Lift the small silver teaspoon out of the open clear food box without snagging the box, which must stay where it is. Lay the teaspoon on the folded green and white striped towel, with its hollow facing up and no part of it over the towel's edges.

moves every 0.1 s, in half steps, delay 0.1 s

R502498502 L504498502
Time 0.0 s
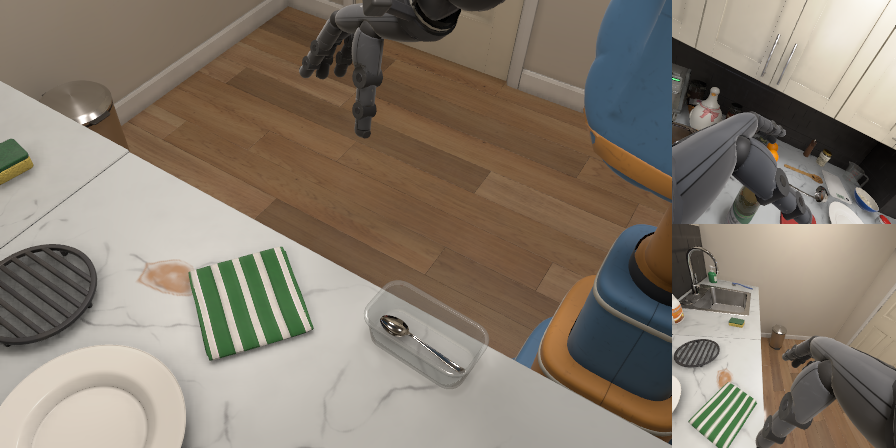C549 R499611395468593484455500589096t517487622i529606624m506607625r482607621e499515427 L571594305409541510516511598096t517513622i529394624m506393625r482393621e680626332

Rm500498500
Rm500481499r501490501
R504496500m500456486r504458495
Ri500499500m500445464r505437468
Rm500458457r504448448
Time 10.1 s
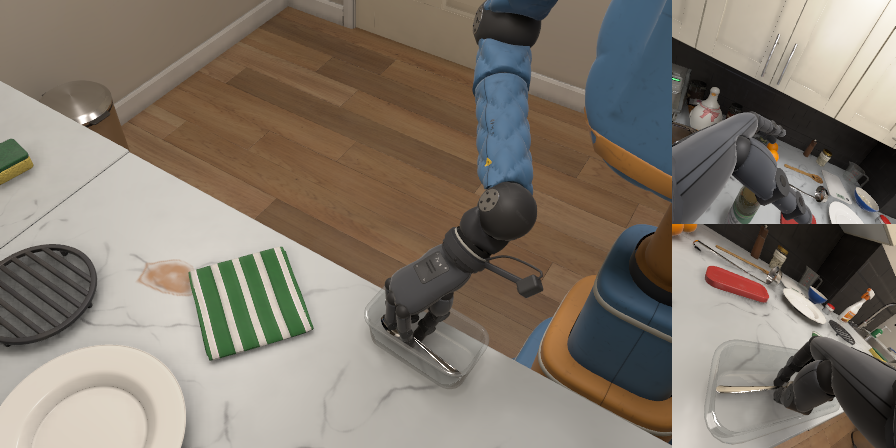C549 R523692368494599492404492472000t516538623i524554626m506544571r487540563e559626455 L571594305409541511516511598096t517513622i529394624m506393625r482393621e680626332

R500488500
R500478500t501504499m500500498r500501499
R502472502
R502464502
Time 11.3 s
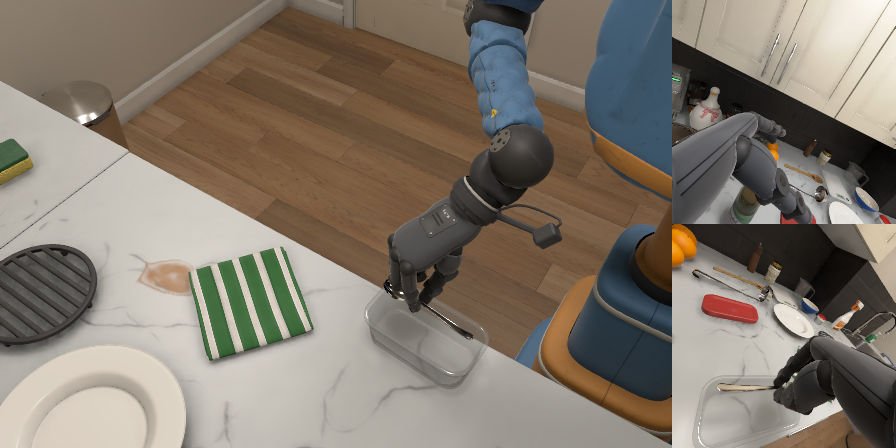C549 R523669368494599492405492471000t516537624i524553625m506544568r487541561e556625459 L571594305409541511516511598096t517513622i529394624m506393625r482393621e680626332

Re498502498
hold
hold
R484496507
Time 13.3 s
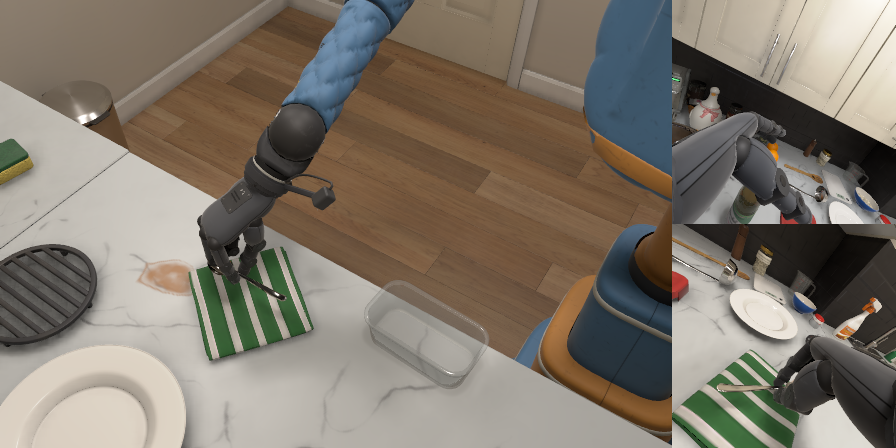C549 R461682388496600491411492455000t516537624i524553625m506544568r487541561e525606465 L571594305409541510516511598096t517513622i529394624m506393625r482393621e680626332

R500534502
R502524500
R504516500
R504506502
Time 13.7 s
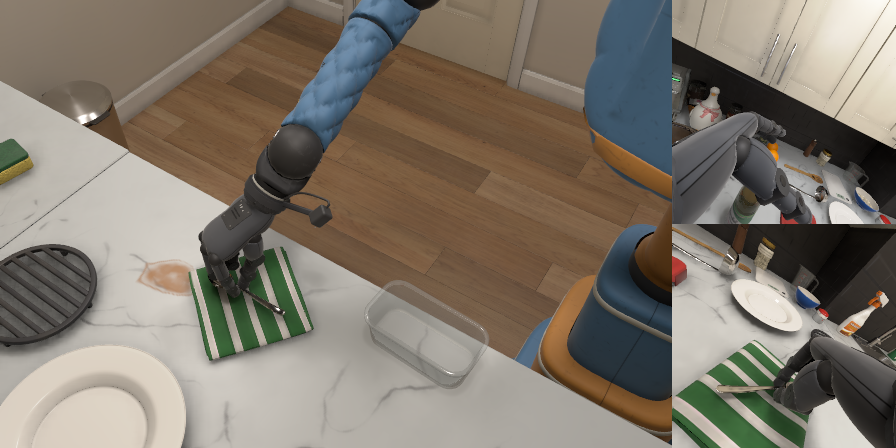C549 R461689388496600491411492455000t516537624i524553625m506544568r487541561e526610461 L571594305409541510516511598096t517513622i529394624m506393625r482393621e680626332

R504502502
hold
R504502502500500500500
Rt502503499i500496498
R504500502t501501500i500499500
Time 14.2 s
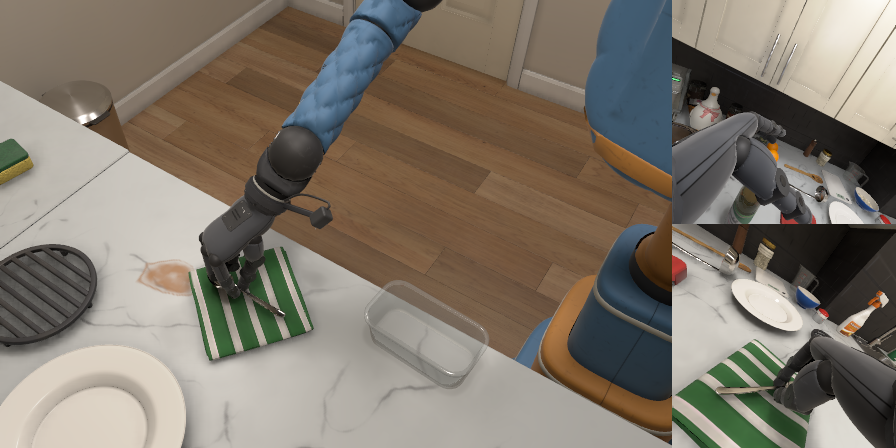C549 R461689388495599491411492455000t516537623i524553625m506544568r487541561e526610460 L571594305409541511516511598096t517513622i529394624m506393625r482393621e680626332

R502498502t500499500i500501500
Rt500498500i500501500
Rt500497500i500501499
R504498502t500497500i500502500
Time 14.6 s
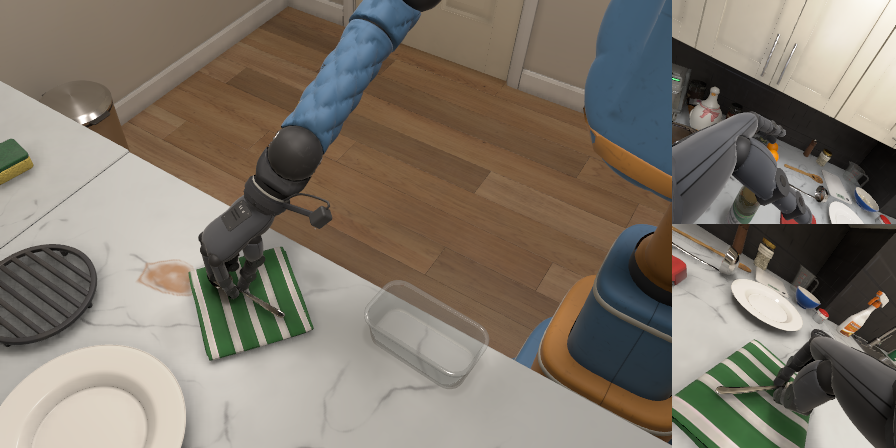C549 R460689388495599491411492455000t516537623i524555626m506544568r487541561e526610460 L571594305409541511516511598096t517513622i529394624m506393625r482393621e680626332

R504496502t500493500i501507499m500500501r500500501
R504488500t500486500i501512499m500500503r500499503
R504476500t500479500i501515500m500500505r500499504e491488513
R504464502498500502500t501481500i502517500
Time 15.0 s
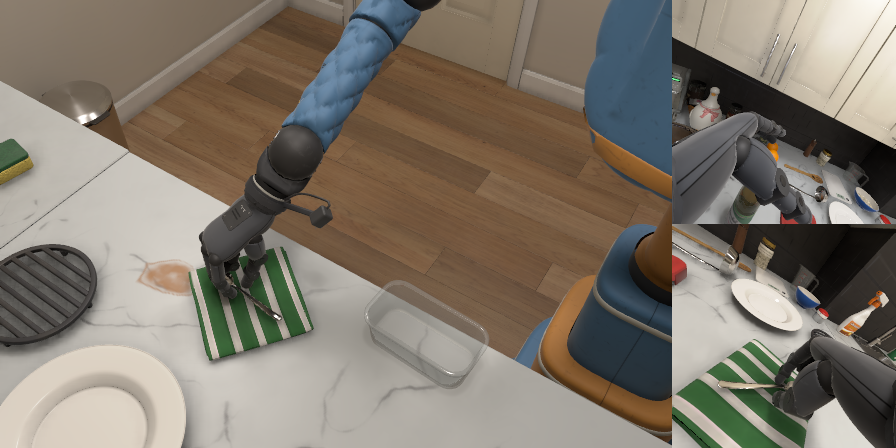C549 R461689388496599491411492455002t516533623i525559625m506544569r487541562e526610461 L571594305409541511516511598096t517513622i529394624m506393625r482393621e680626332

R506458504498500506500t501483500i502517500m500500503r500500502
R510458501495502514500t500485500i501517500m500500502
R512458503491504523500t500490500i501512500r500500501
R518456505490504529500t500495500
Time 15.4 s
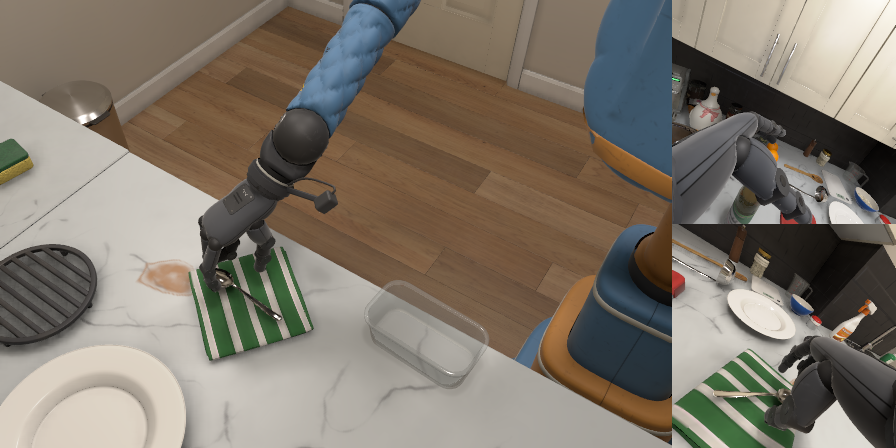C549 R461682388492599490411488455035t517510623i527580625m506544574r487540566e527608466 L571594305409541511516511598096t517513622i529394624m506393625r482393621e680626332

R520454507488504531500t500499500
R523454509488506533500
R525456508488506533500
R529458508488504533500
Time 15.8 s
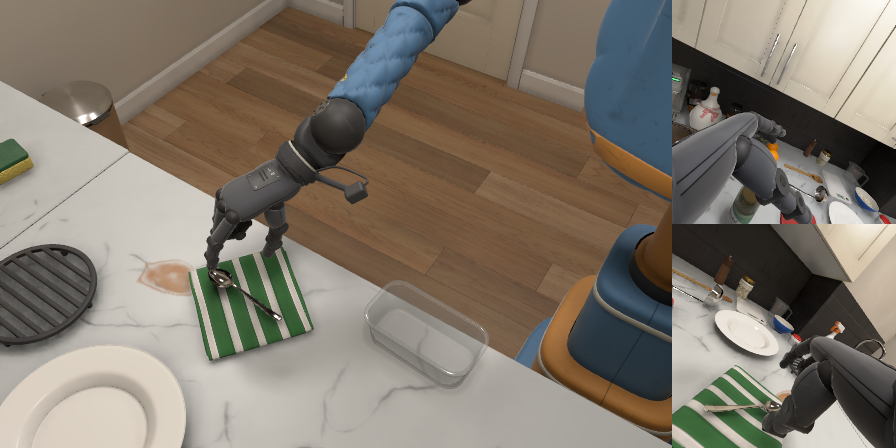C549 R464671389468593481416463461047t517503623i527589625m506544575r487540566e543615470 L571594305409541511516511598096t517513622i529394624m506393625r482393621e680626332

R531460510488504533500
R535464514488506533500e618536464
R537470516490506531500e621530448
R531480512492504525500e601522443
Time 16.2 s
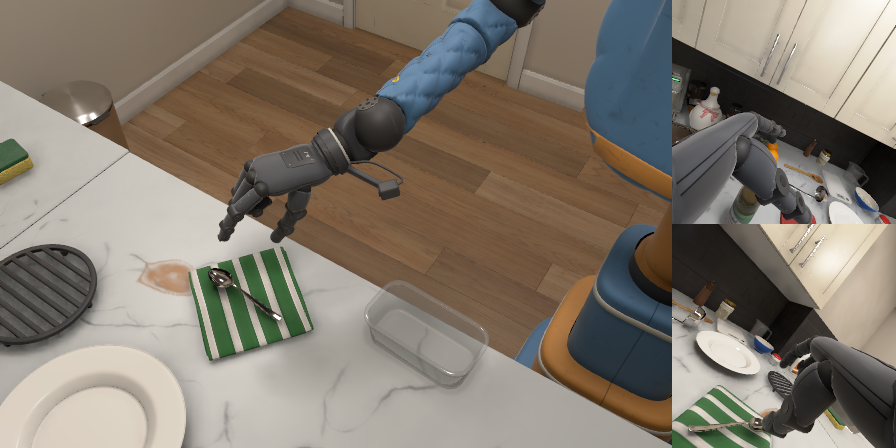C549 R469663391448582476425443467047t517503623i527589625m506544575r487540566e566623467 L571594305409541511516511598096t517513622i529394624m506393625r482393621e680626332

R522484507493502518500e580518439
R518488505495502514500e577516421
R516496503e558510432
R510502501
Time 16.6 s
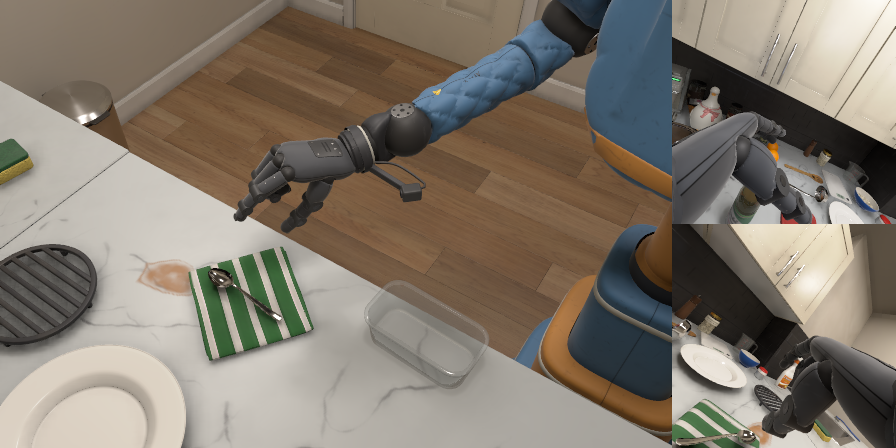C549 R474658394434570472436428474047t517503623i527589625m506544575r487540566e585627453 L571594305409541511516511598096t517513622i529394624m506393625r482393621e680626332

hold
hold
hold
hold
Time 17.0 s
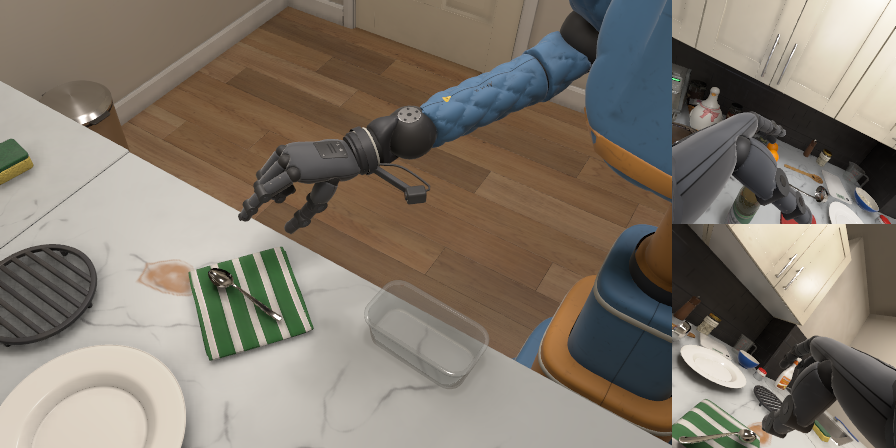C549 R475659394433569473436428474047t517503623i527589625m506544575r487540566e589627449 L571594305409541511516511598096t517513622i529394624m506393625r482393621e680626332

hold
hold
hold
hold
